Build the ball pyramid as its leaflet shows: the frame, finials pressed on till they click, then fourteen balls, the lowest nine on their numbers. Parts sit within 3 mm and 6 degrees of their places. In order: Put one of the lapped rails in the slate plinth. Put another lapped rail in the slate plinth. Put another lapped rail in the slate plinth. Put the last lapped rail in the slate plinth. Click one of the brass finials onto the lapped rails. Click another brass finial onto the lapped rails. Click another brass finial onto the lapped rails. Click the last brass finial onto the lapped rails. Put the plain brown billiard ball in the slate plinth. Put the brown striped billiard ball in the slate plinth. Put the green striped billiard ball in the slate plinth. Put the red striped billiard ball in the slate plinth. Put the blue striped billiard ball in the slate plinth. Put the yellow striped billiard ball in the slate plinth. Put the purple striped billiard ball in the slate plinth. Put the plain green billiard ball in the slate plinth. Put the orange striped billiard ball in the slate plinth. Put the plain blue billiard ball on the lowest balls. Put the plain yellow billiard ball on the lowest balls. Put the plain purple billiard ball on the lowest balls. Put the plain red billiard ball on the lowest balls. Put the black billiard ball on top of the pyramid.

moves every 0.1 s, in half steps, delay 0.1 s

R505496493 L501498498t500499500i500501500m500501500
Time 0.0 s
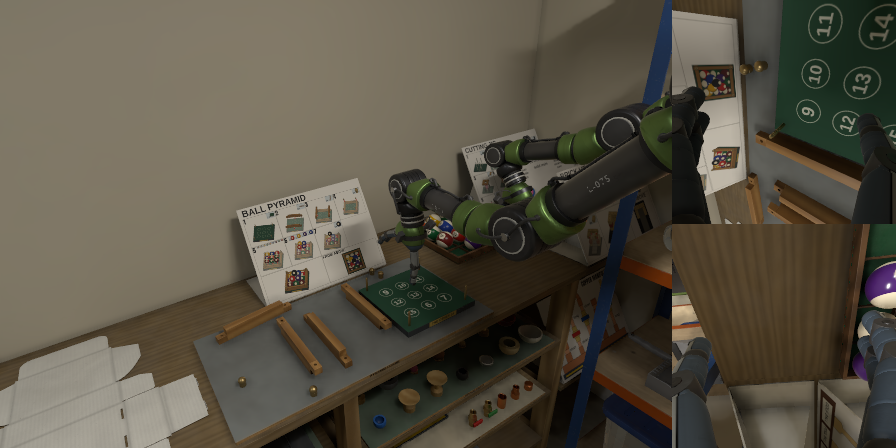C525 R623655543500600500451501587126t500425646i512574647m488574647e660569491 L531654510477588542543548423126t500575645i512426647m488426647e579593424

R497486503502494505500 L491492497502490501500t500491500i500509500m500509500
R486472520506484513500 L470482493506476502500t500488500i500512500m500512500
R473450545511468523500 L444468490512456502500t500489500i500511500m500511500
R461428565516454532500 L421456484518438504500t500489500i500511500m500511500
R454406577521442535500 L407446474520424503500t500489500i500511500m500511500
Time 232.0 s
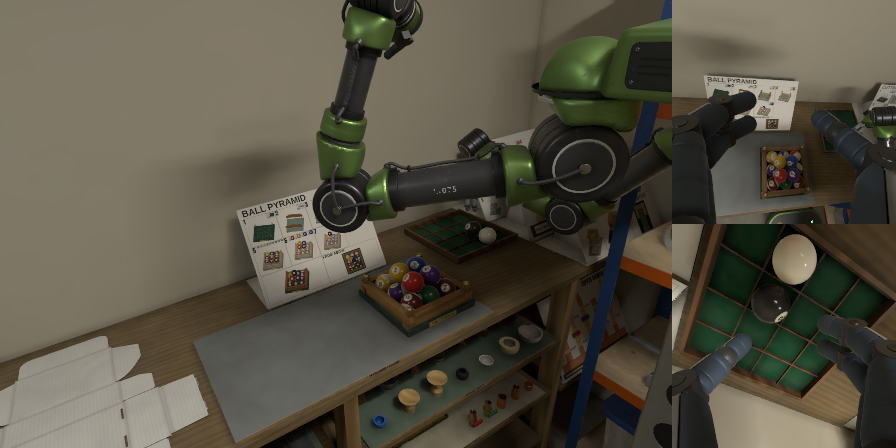C525 R607652591500600500458500409057t500462646i512537646m488537647e648628510 L517519481474553581592489537048t500533645i512468647m488468646e498575433

R505576504
R503564499
R503542497
hold
hold
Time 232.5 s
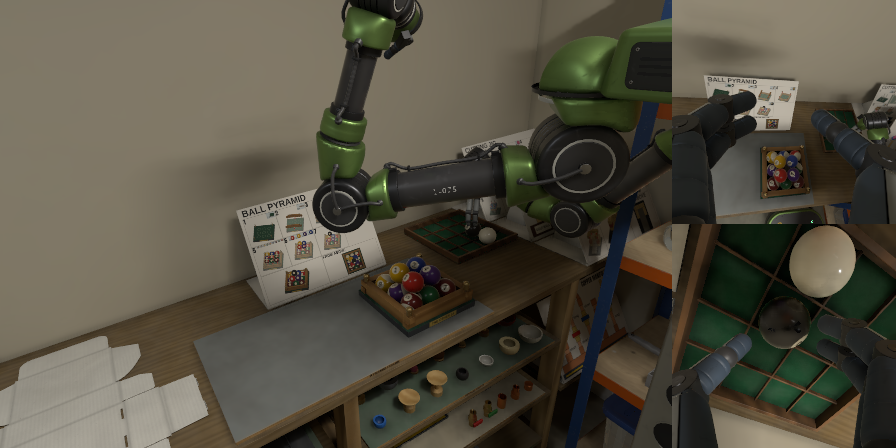C525 R609668593500600500457500410057t500462646i512537646m488537647e651630508 L517519481474553581592489537048t500533645i512468647m488468646e498575433

R503498499500500500500
hold
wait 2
R502512501
R504524501
R504532500
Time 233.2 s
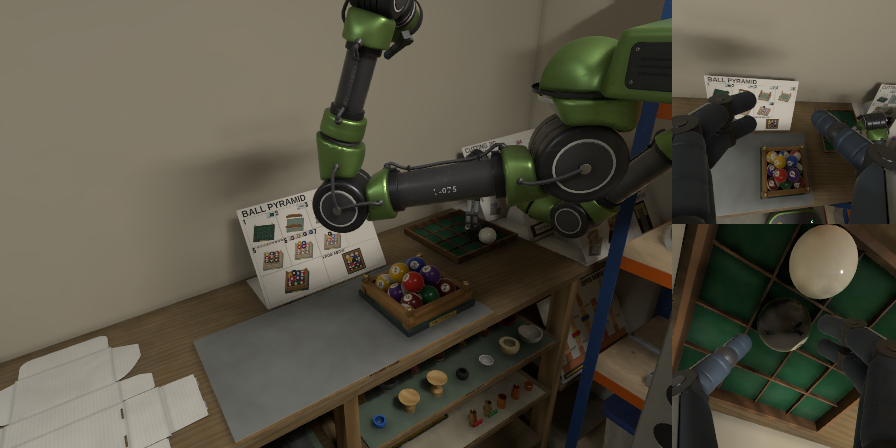C525 R609669594500600500457500410057t500462646i512537646m488537647e651630508 L517519481474553581592489537048t500533645i512468647m488468646e498575433

R505530498
R503520497
hold
hold
hold
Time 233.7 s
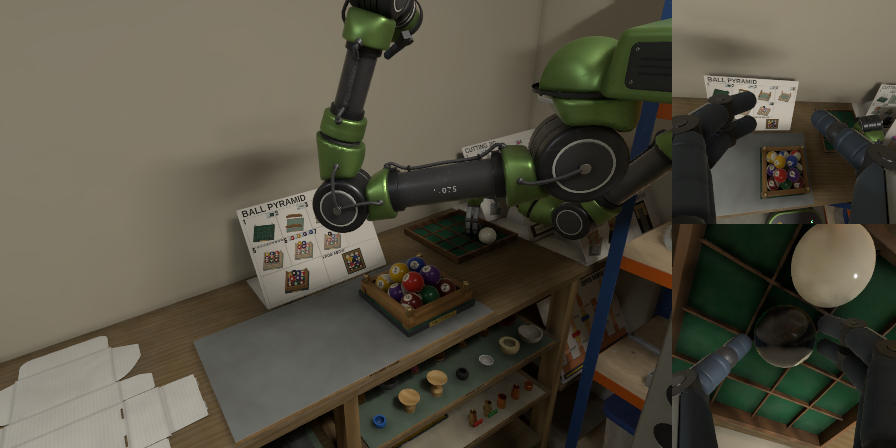C525 R609674593500600500457500410057t500462646i512537646m488537647e651631507 L517519481474553581592489537048t500533645i512468647m488468646e498575433

R502498501t500504500i500496500m500496500
Rt500505500i500490500m500495500
R502498501500498500500t500505500i500495500m500495500
Rt500502500i500495500m500495500
Rt500506498m500496499
Rt500517496i500488498m500488498
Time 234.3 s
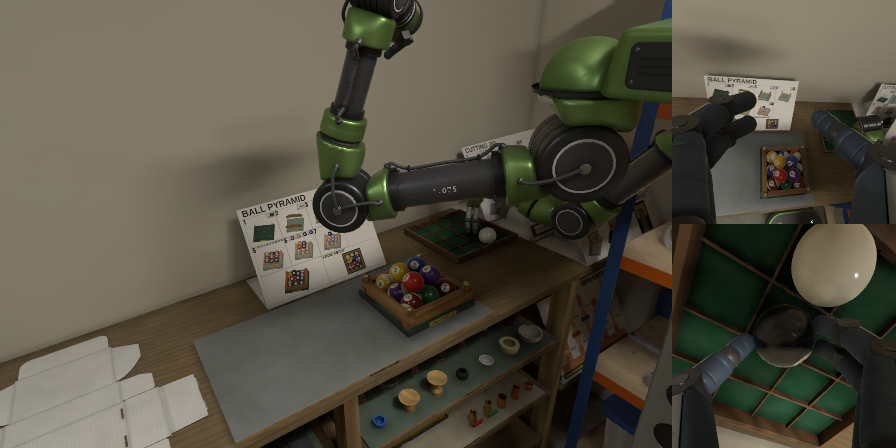C525 R609674594500600500458500409050t500465646i512533647m488533647e651631508 L517519481474553581592489537048t500533645i512468647m488468646e498575433

Rt500527491i500481495m500481495
R503494499t500527491i500478494m500479494
R503470499t500527491i500477494m500477494
R503438499
R503402499
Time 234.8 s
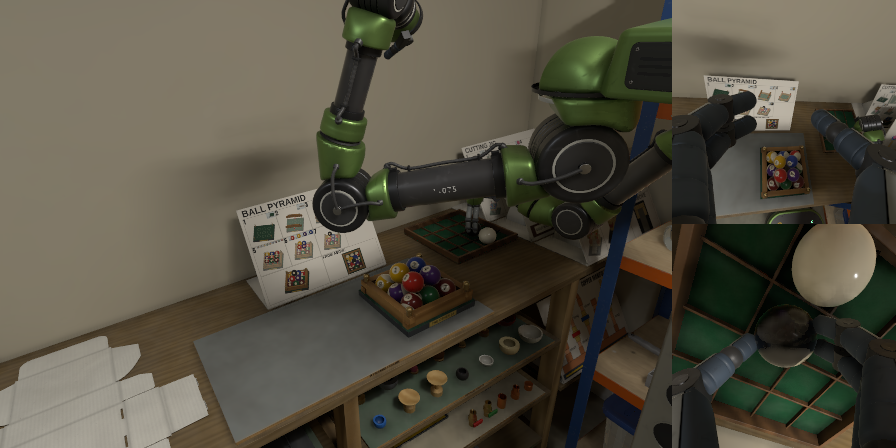C525 R609673594500600500458500409046t500469644i512532647m488533647e651631508 L517519481474553581592489537048t500533645i512468647m488468646e498575433

R503378497
R498366493
R490370481500498500500
R466400453500492500500
R445436424500488500500
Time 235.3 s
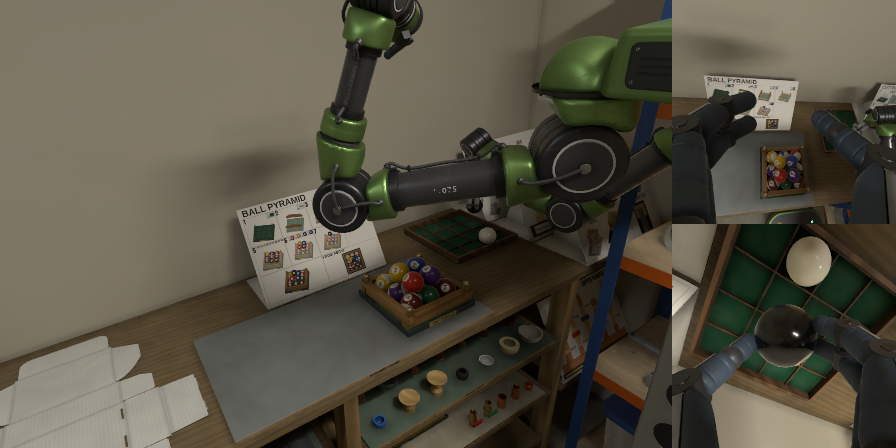C525 R609648593500600500458500409046t500469644i512532647m488532647e648626512 L517519481474553581592489537048t500533645i512468647m488468646e498575433

R428468401498484499500
R422486392498482499500
R421496390498482499500
R421498390500482500500
R421498390500482500500
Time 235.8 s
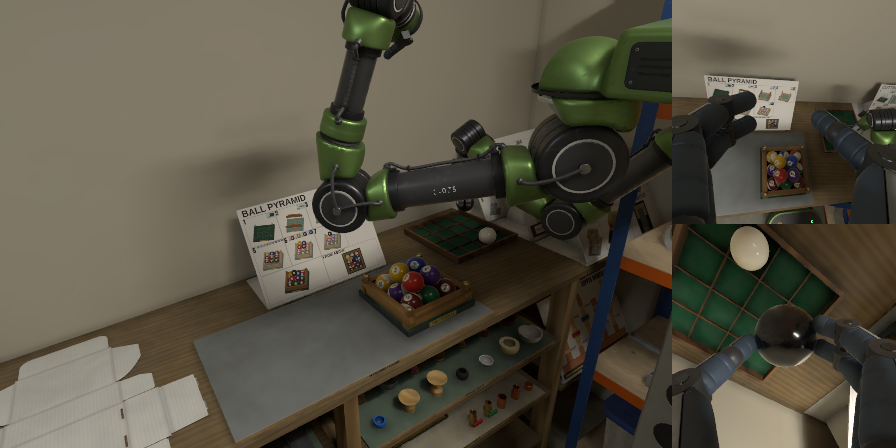C525 R593640572500600500469500405046t500469644i512532647m488532647e641628503 L517519481474553581592489537048t500533645i512468647m488468646e498575433

R421500390500482500500
R421498390497482501500
R421498390497484501500
R421496390499482502500
R421498390500482500500
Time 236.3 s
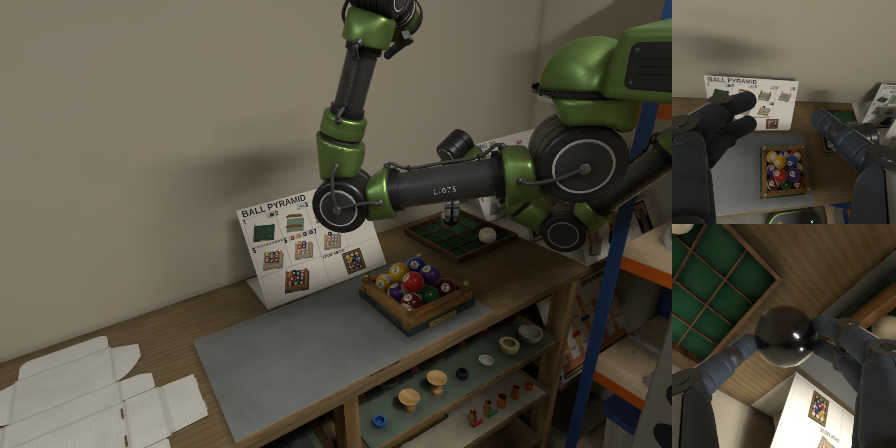C525 R575640548500600500482500402046t500469644i512532647m488532647e635630492 L517519481474553581592489537048t500533645i512468647m488468646e498575433

R421498390500482500500
R421498390498482499500
R421498392499482502500
R423498391499482502500
R423498391499482502500
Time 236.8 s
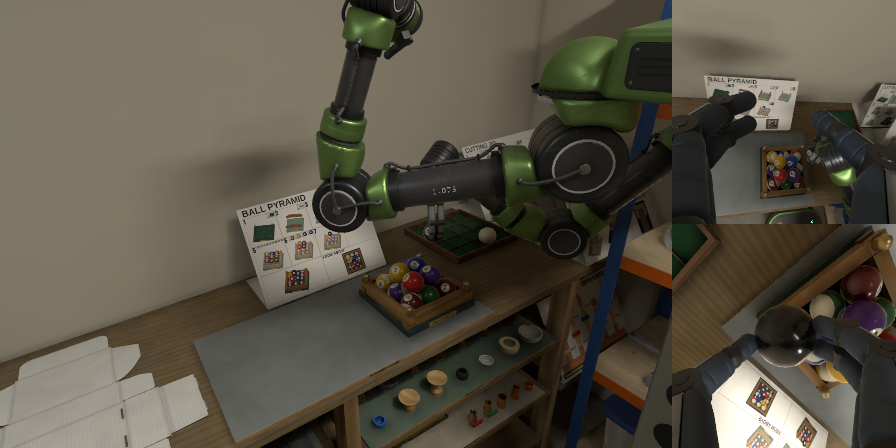C525 R557640523501600500496500400046t500469644i512532647m488532647e627628481 L517519481474553581592489537048t500533645i512468647m488468646e498575434

R426504396499484502500t500525492i500476493
R443520419499488502500
R464536446499492502500
R486542474
R497536490
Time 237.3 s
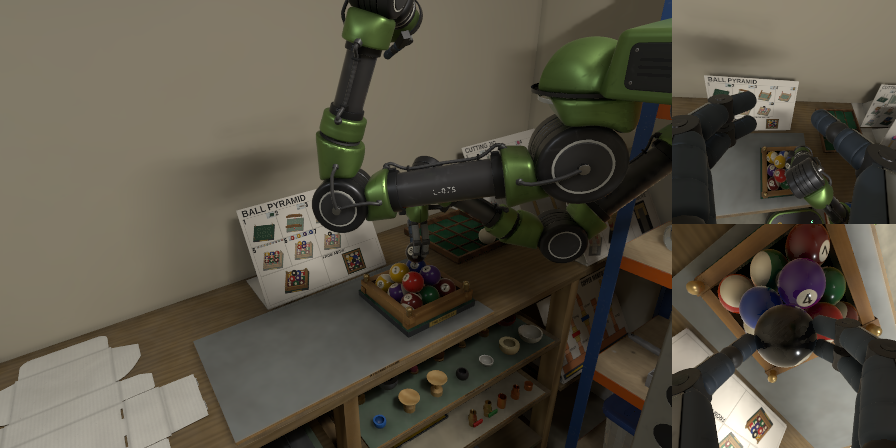C525 R543643504500600501507501400046t500469644i512532647m488532647e621624472 L517519480474553581592489537048t500533645i512468647m488468646e498575434

R503520499
R503508499
hold
hold
hold
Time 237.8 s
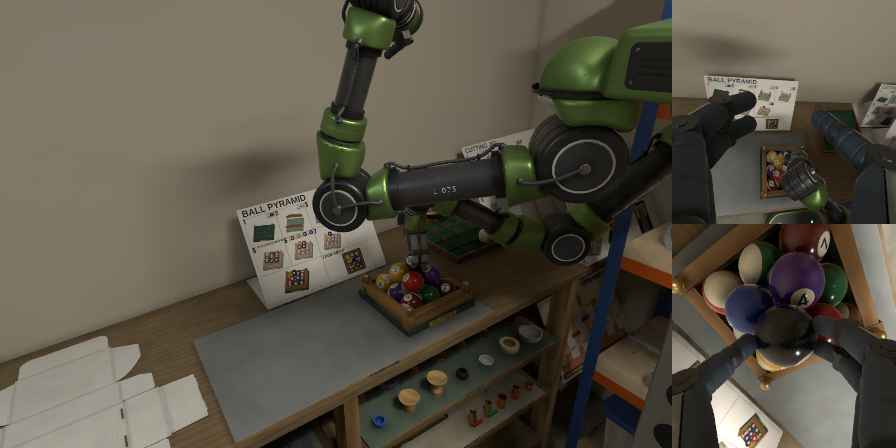C525 R541649502500600500508500400046t500469644i512532647m488532647e622626472 L517519481474553581592489537048t500533645i512468647m488468646e498575434

R502500501500498500500t500519495i500482495m500482495
Rt500507499i500494499m500494499
Rt500499500i500501500m500501500
R503498499t500498500i500502500m500502500
Rt500497500i500503500m500503500
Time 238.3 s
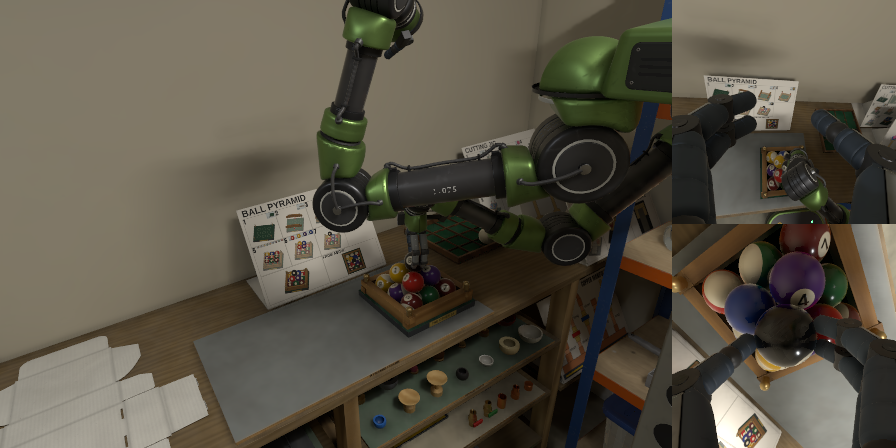C525 R541649502500600500509500400050t500467645i512534647m488534647e622626472 L517519481474553581592489537048t500533645i512468647m488468646e498575434

R503496499t500496500i500504500m500504500
R503478499t500487501i500512500m500511500
R505456498t500489501i500510500
R517432495m500507500
R531426492t500497500
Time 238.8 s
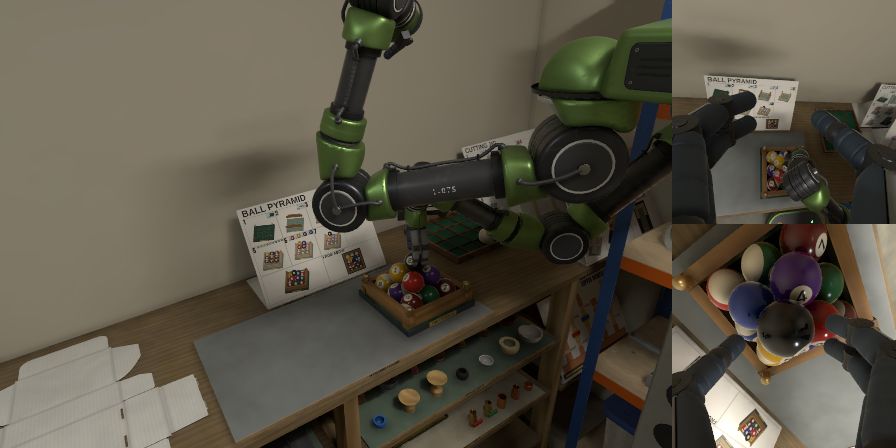C525 R541644502500600500509500400071t500456646i512544647m488544647e621625472 L517519481474553581592489537048t500533645i512468647m488468646e498575434

R540438489
R541458487
R531478490
hold
hold
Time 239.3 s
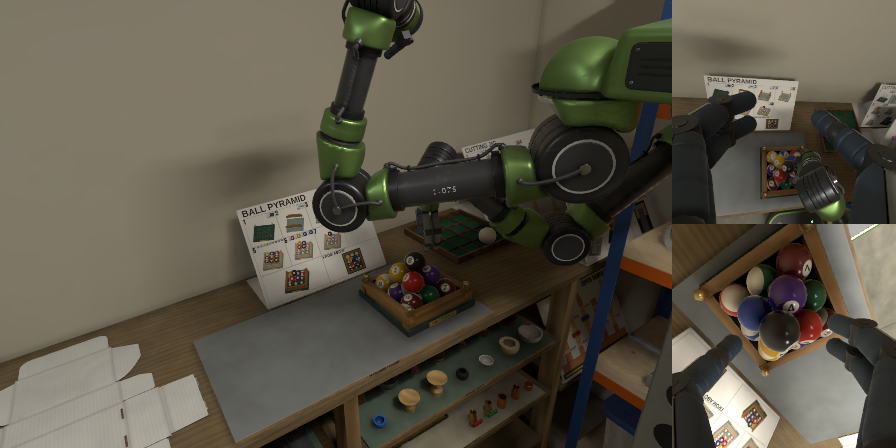C525 R548634500499600500509500400074t500454646i512545647m488545647e622625471 L517519481474553581592489537048t500533645i512468647m488468646e498575434

hold
hold
hold
hold
hold
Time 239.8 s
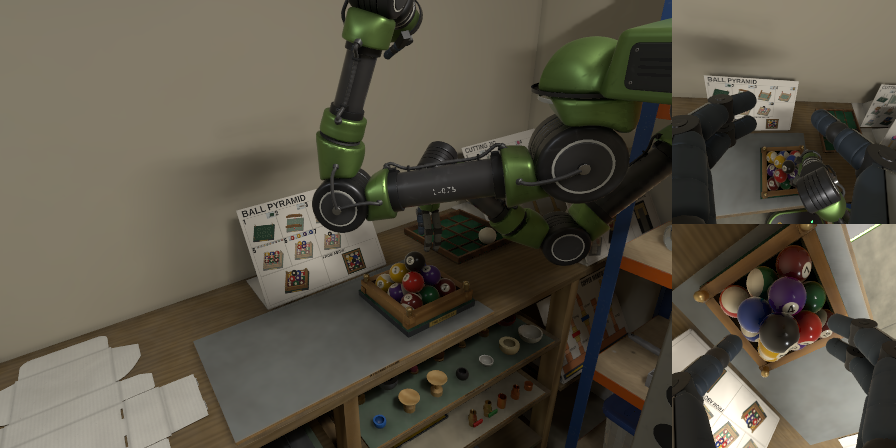C525 R548634500500600500509500400074t500454646i512545647m488545647e622625471 L517519481474553581592489537048t500533645i512468647m488468646e498575434

hold
hold
hold
hold
hold
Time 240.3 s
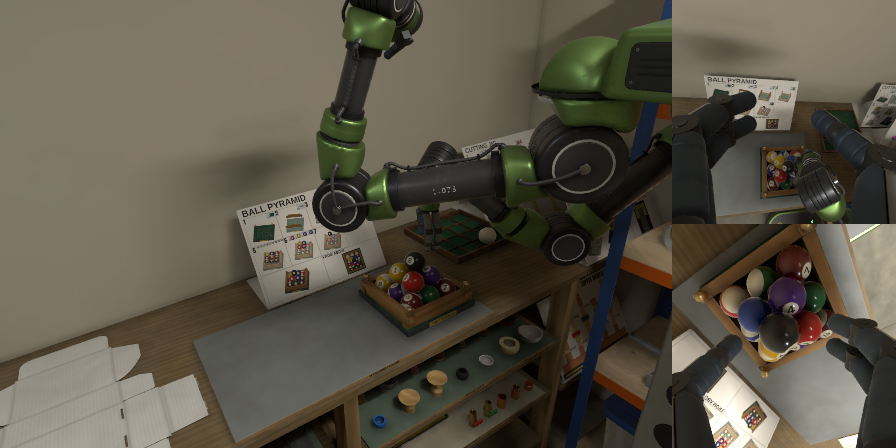C525 R548634500500600500509500400074t500454646i512545647m488545647e622625471 L517519481474553581592489537048t500533645i512468647m488468646e498575434

done
